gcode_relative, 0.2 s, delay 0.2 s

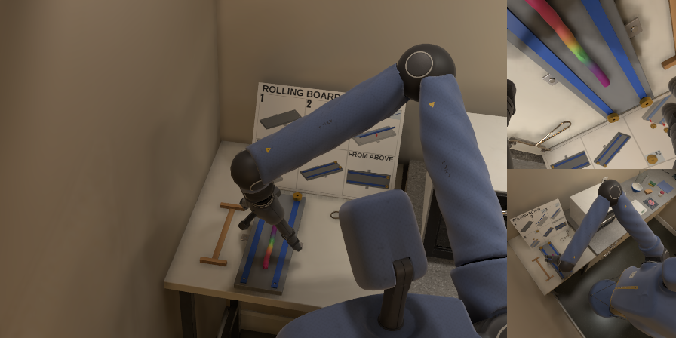R 724 103 102, 44 -21 -87, 77 59 25, 152, tips 0 -89 178, 15 88 179, -15 88 179. Base. Camera -790 327 1527, 77 -9 -63, -12 -99 0

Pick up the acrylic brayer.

G91 G1 X3.3 Y-7.8 Z-0.2 A0.0 B0.0 C4.7 S136.0
M100 (thumb) 0.0 10.8 0.3
M100 (index) 0.0 -10.5 0.1
M100 (middle) 0.0 -10.5 0.1
